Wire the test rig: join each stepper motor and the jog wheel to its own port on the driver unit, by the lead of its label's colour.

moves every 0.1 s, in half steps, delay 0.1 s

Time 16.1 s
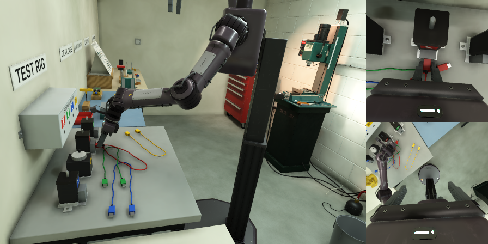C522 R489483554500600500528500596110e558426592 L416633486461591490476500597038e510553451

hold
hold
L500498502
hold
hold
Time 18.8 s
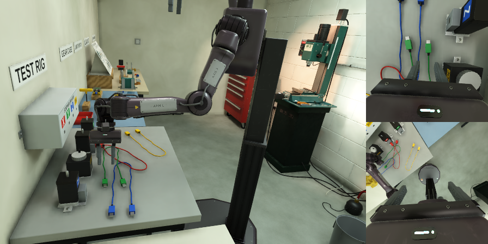C522 R489483554500600500528500596110e558426592 L439629435509596474405500469038e521563459

L506506480
L503498495
hold
hold
L502498502
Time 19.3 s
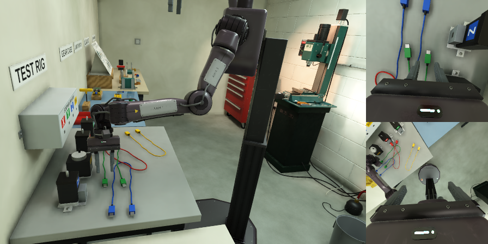C522 R489483554500600500528500596110e558426592 L439630432509596474405500468038e521562457

hold
L505508495
L506526482500502500500
L507538478
L507538484
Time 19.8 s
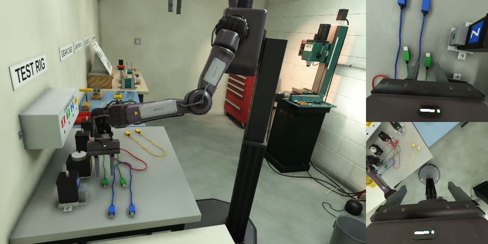C522 R489483554500600500528500596110e558426592 L440636428509596474405500469038e520561455

L505526495
hold
L502498502
L502498502500500500462
hold
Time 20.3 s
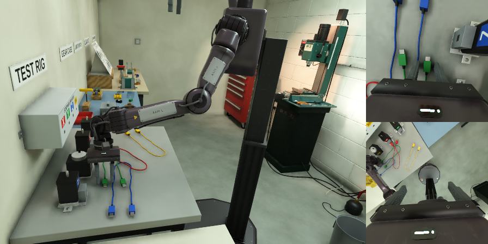C522 R489483554500600500528500596110e558426592 L440639428509596474405500469038e520561454

L502496502
hold
hold
hold
hold
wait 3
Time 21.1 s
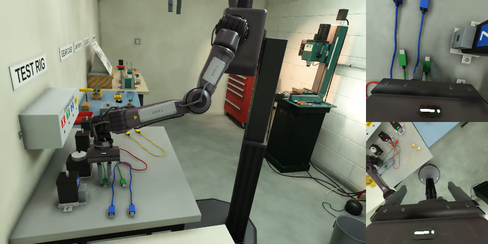C522 R489483554500600500528500596110e558426592 L440639428509596474405500469018e520561454

L503498503
hold
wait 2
L502474502
L501448506500504500500e502502502
L500434520500516500500
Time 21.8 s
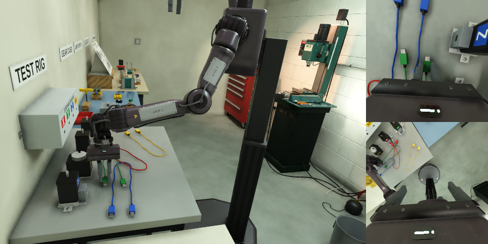C522 R489483554500600500528500596110e558426592 L440634428508596474405500470018e521561455

L497434544500534500500
L492456574500556500500
L484480596500574498500
L483496606500584498500
L481500609500586500500e498496490
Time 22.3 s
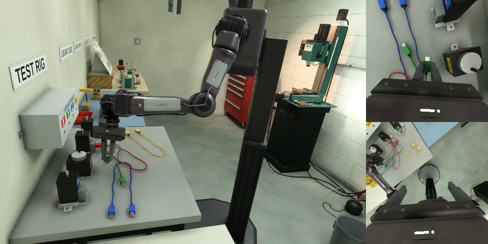C522 R489483554500600500528500596110e558426592 L437624449493596473404500527018e525565459

L482500611500586500500e490490484
L482500611502588500500e484486483
L484500610502586500500e476484485
L483500608502582500500
L483500608502566500500
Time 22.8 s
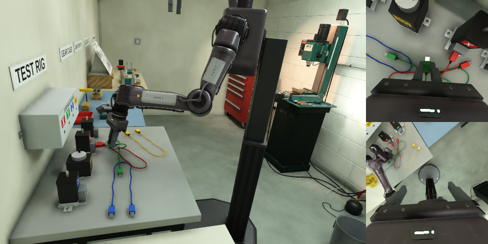C522 R489483554500600500528500596110e558426592 L431625482475596489460501592018e521561455

L482498611500548502500
L482500611500526502500
L481498609
L482498611
L481500609
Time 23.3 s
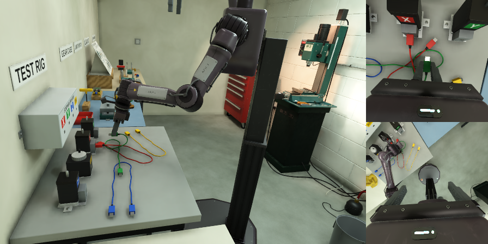C522 R489483554500600500528500596110e558426592 L426625510473596493476500597018e511561467

L475504598
L466510579
L457518546
L452524515
L458520495
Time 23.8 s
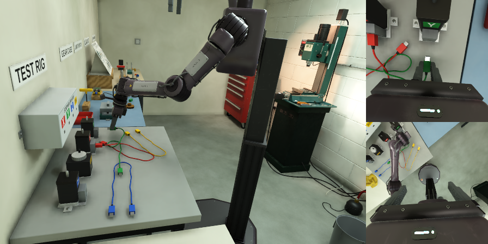C522 R489483554500600500528500596110e558426592 L415630527473596493475500597018e499555481

L470514492
L487506495
hold
hold
hold
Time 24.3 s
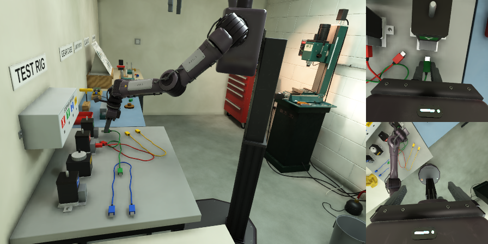C522 R489483554500600500528500596110e558426592 L411632526473596493475500597018e496552484

L495498497
L490498494500502498500
L489496496
L491498498
L491496498
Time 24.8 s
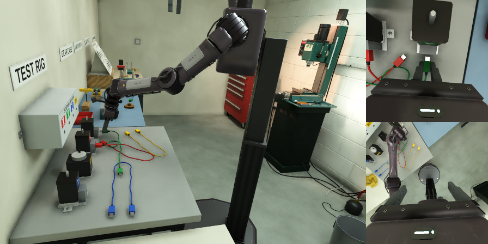C522 R489483554500600500528500596110e558426592 L408632525474596493476500597018e494550485

L491496498
L485496497500500502500
L478496495499500504500
L476496495
L474494494
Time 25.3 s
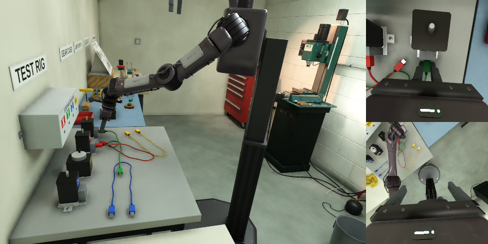C522 R490483554500600500528500596110e558426592 L405632524474596493477501597018e491546489

L479494497501498506500
hold
L492496500501500504500
L500498502500500502500
L507498503
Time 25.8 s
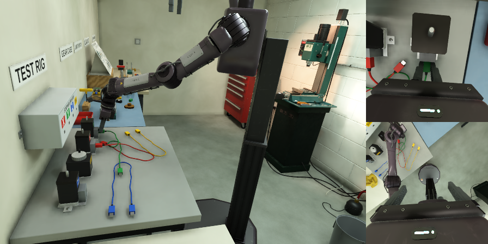C522 R489483554500600500528500596110e557426592 L404632523474596492476501597018e491546489

L509498502502500502500
hold
hold
hold
hold
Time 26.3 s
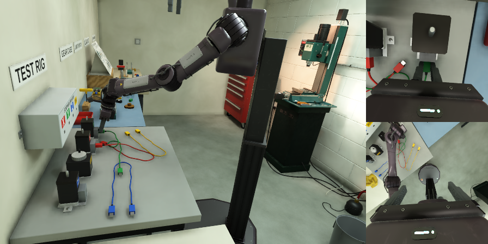C522 R489483554500600500528500596110e558426592 L404632523473596493476500597018e492548487

L504496501500500500500
hold
hold
hold
L504496501
hold
hold
hold
L504496501500500500520
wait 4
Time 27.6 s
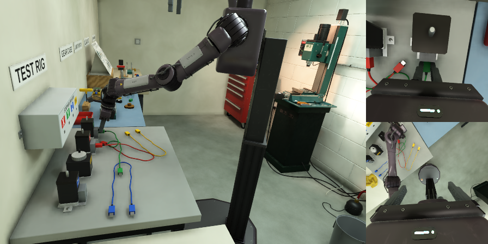C522 R489483554500600500528500596110e558426592 L404632524473596493476500597037e492547487

hold
hold
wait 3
L506496499
hold
hold
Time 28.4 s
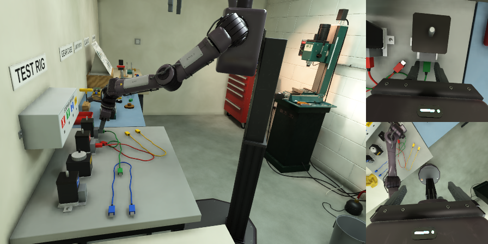C522 R489483554500600500528500596110e558426592 L404632523473596493476500597038e492548487

hold
L522478507
L542458515502502498500
L564452519503526485500
L577452522502554473500
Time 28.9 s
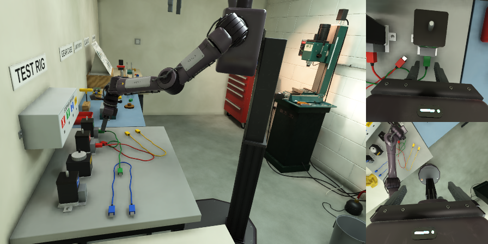C522 R489483554500600500528500596110e558426592 L410627525475597495480500598038e497552483

L579460525498574474500
L576472526498584482500
L569484524503582503500
L564494521512574524500
L561514517521568530500
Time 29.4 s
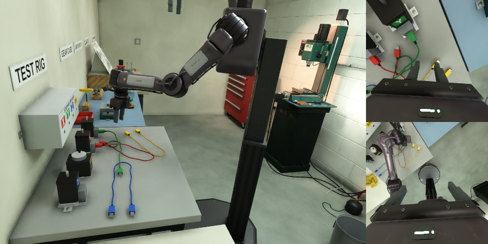C522 R489483554500600500528500596110e558426592 L429619531485598508548500588038e504558476

L551536515527562529500
L534546513522544524500
L514542509513520513500
L503528505
L501514504
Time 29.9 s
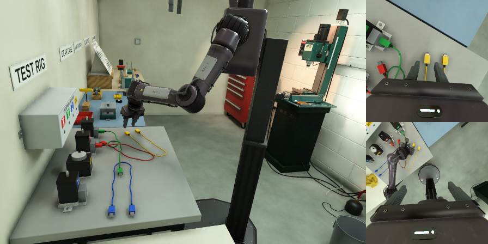C522 R490483553500600500528500596110e557426592 L439628534474591533578500563038e515560460

hold
hold
hold
hold
hold
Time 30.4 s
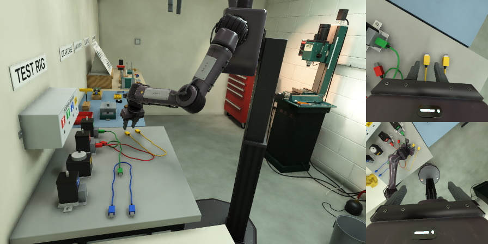C522 R489483554500600500528500596110e558426592 L439629534474591533578500563038e515560460

hold
L500498502
hold
hold
L502502502
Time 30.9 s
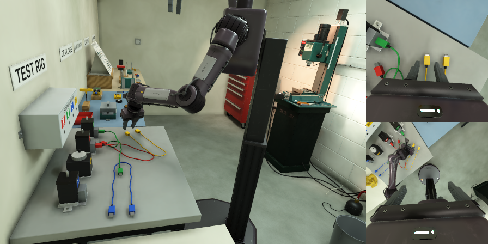C522 R489483554500600500528500596110e558426592 L438629534474591533578500563038e515560460

L496520509
L492538518498498500500
L494544518
L496536511
L501520504
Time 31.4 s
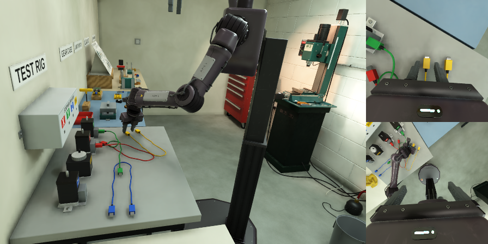C522 R489483554500600500528500596110e558426592 L436638537473591532577500563038e513561465

hold
hold
L502498500500500500462
L502498502
hold
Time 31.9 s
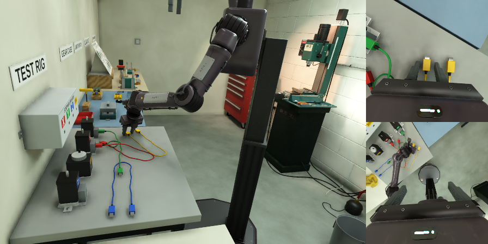C522 R489483554500600500528500596110e558426592 L436640537473591532577500564038e513561465

hold
hold
hold
hold
hold
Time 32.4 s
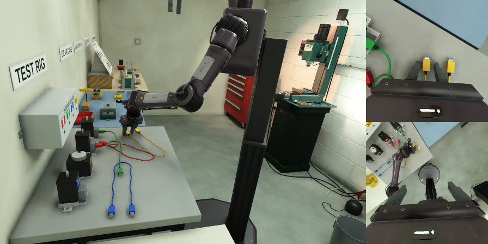C522 R489483554500600500528500596110e558426592 L436639537473591532577500563019e513561465

hold
hold
hold
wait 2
L502474500502498502500
L503452495505492505500
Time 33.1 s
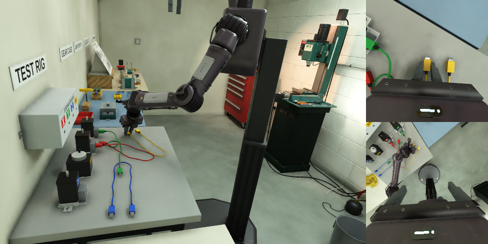C522 R489483554500600500528500596110e558426592 L436636537472590533576500565018e513561464

L503450475512470516500
L504456454520446526500
L506470437521432528500
L507486431514426526500
L506496427503420505500
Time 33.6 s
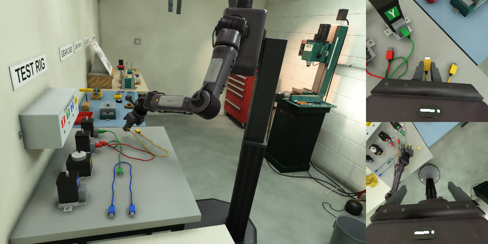C522 R490483553500600500528500596110e558426592 L437628524442578523537500593018e531562450

L503500423498418480500
L501502422499424467500
L504502415500436463500
L509502402502460473500
L511502393
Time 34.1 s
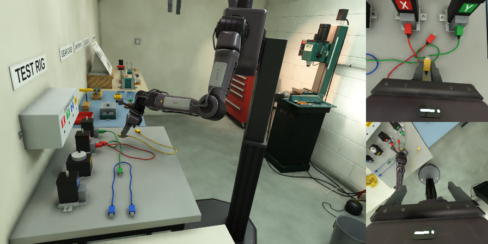C522 R489483554500600500528500596110e557426592 L437629497460591490476500597018e538568460

L512500389
L508498390
L507500392498498500500
L505500394e516496490
L503500393e510496490
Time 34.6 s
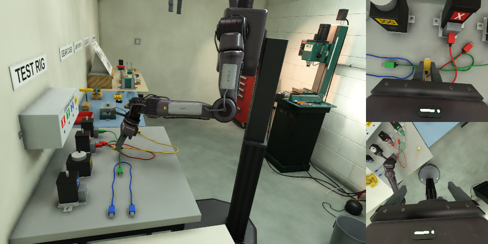C522 R489483554500600500528500596110e557426592 L439629467460591489475500597018e548568458

L503500393e502498491
L492504410e484498491
L474510430
L466510456
L467510483
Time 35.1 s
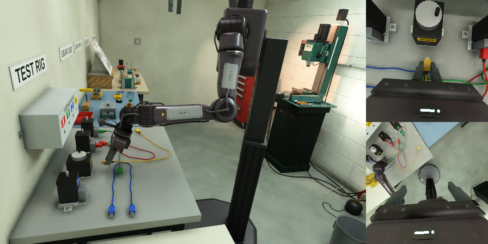C522 R489483554500600500528500596110e558426592 L433632447460591489475500597018e543567456

L481504496
L494500501
hold
hold
L497496497
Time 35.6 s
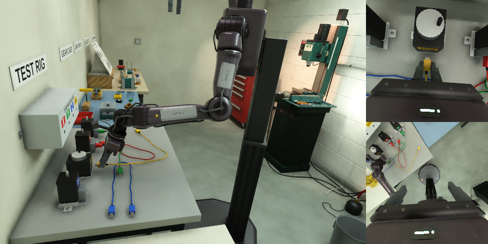C522 R489483554500600500528500596110e558426592 L431633447460591489475501597018e541567455

L490496494502502500500
L489496496
L489498498
L489498498
L489496498
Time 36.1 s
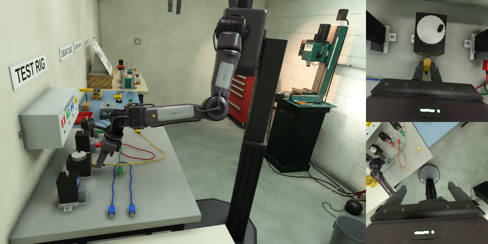C522 R489483554500600500528500596110e558426592 L427633445460591490476500597018e537566456

L487494497498500502500
L483494496499500504500
L476492493499500506500
L472492494
L474492494497498507500
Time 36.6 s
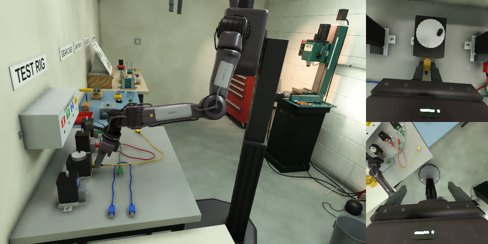C522 R490483554500600500528500596110e557426591 L425633445461591490477500597018e533566456

L480492494
L493494497499500504500
L502494500501500504500
L504494501500500502500
L507494503
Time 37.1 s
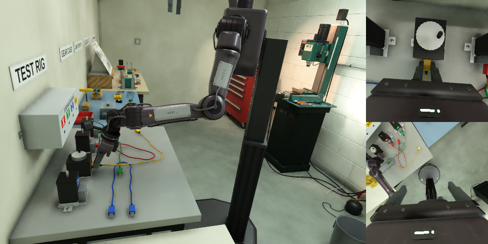C522 R489483554500600500528500596110e557426591 L425633445460591490476500597018e534566455

L507496503
hold
hold
hold
L504496501
hold
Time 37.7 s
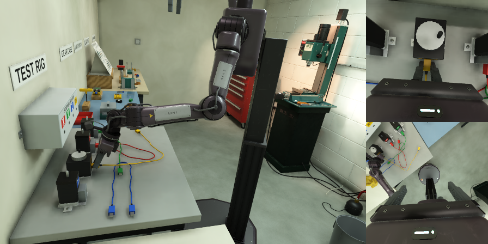C522 R489483554500600500528500596110e558426592 L425633445460591490476500597018e535566455

L504496501
hold
L502496502
hold
hold
hold
L504496501500500500520
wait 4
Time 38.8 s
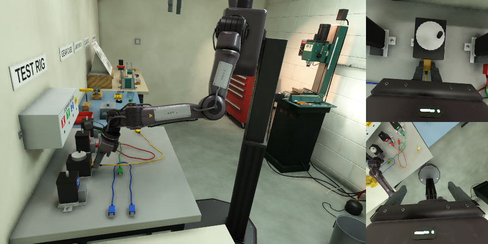C522 R489483554500600500528500596110e558426592 L425633445460591490476500597020e535566455

L502498502
hold
hold
hold
hold
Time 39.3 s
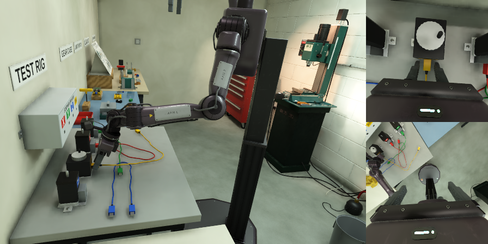C522 R489483554500600500528500596110e558426592 L425633445460591490476500597038e535566455

hold
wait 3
L503498503
hold
hold
L506494501
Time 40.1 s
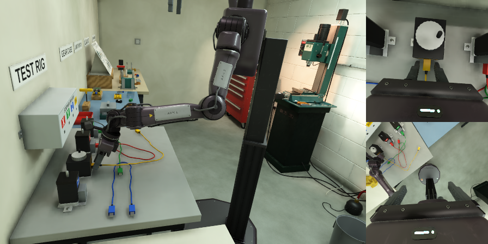C522 R489483554500600500528500596110e558426592 L425633445460591490476500597038e535566456

L521474503
L539458500500494502500
L550460466500472502500
L555470433500448500500
L550482419500426500500
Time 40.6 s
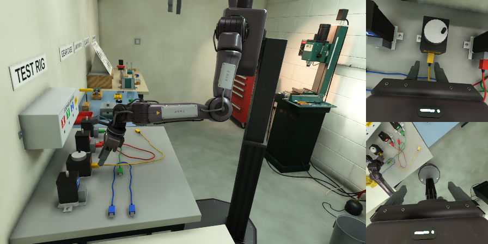C522 R490483554500600500528500596110e558426592 L435625437462591482456500590038e544568457

L542494421500412500500
L538498422498408500500
L538498422498406500500
L542502423500406500500
L544506423500408500500
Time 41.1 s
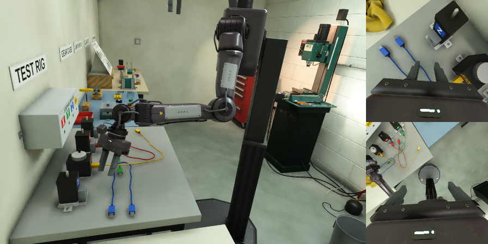C522 R489483554500600500528500596110e557426592 L445624417486591461406500533038e541566454

L545510424498422500500
L544516431498440500500
L535516447500466500500
L525512466500488500500
L513504485
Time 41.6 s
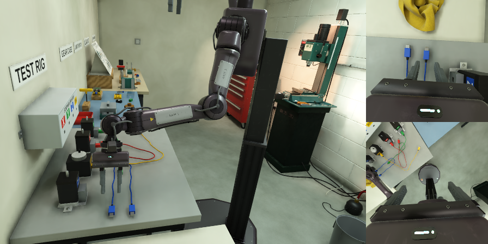C522 R489483554500600500528500596110e558426592 L455629399509591459403500477038e534564452

L505500497
hold
hold
hold
hold
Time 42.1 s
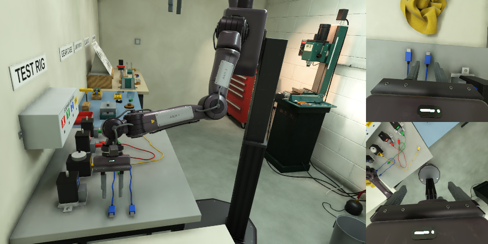C522 R489483554500600500528500596110e558426592 L456629398509591459403500477038e534564452

hold
hold
L502496502
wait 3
L503520487
L505540476
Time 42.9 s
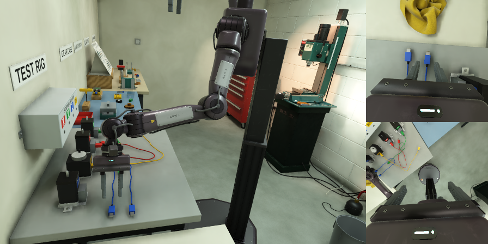C522 R489483554500600500528500596110e558426592 L456631396509591459403500477038e533564452

L506544480
L504536491
L504520499
L504504501
hold
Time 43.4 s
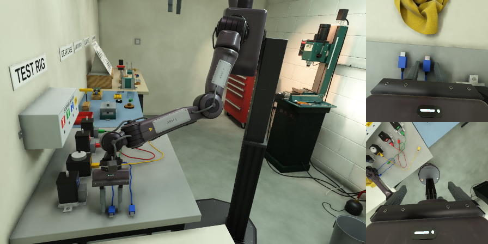C522 R489483554500600500528500596110e558426592 L456639393509591459403500477038e530563452

L502496502500500500462
hold
hold
L502498502
hold
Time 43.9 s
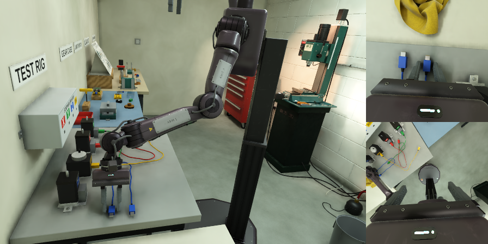C522 R489483554500600500528500596110e558426592 L456639393509591459403500477019e530563452

hold
hold
hold
L503474503500504500500
L501452506500514500500
L499452513498540500500e547504492
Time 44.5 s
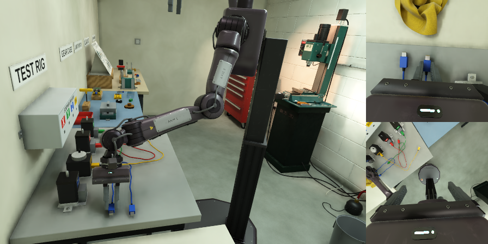C522 R489483554500600500528500596110e558426592 L456633394506591458401500486018e533564452

L495462522498568500500e563508496
L492474530500584500500e561510505
L489486535500588500500
L486494538500588500500
L484500538500588500500
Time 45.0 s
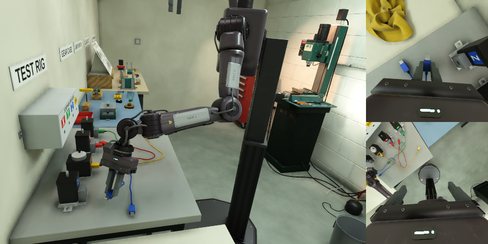C522 R489483554500600500528500596110e558426592 L452629403474590466422500562018e549566453

L482502537500588500500
L481504533500584500500
L471508525502568500500
L461512519502550500500
L461510507500526500500
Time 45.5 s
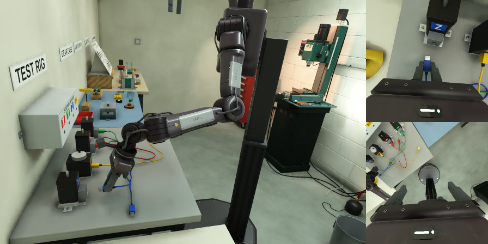C522 R489483554500600500528500596110e557426592 L445631410459591488472500596018e546564448

L469508499500508500500
L485502497
hold
L504496501
hold
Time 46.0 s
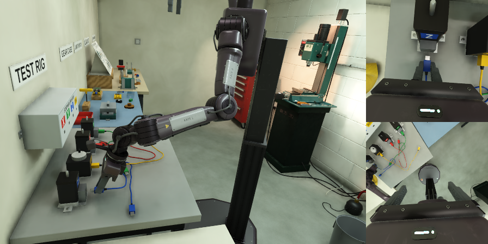C522 R489483554500600500528500596110e558426592 L441632409459591490475500597018e542562447

hold
L496498499500502500500
L489498496
L489498496500502500500
L489498498
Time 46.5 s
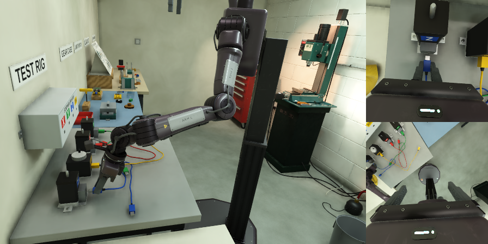C522 R489483554500600500528500596110e558426592 L438633408459591490477500597018e539562446

L491496498
L491496498
L485496497
L476494495500500502500
L472494494499500504500
